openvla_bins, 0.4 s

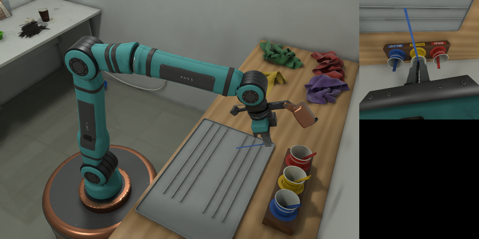R 297 75 1050, 36 76 55, 28 -65 71, 5. Camera 977, 0 -74 -67

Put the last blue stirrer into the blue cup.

141 144 94 104 201 140 16
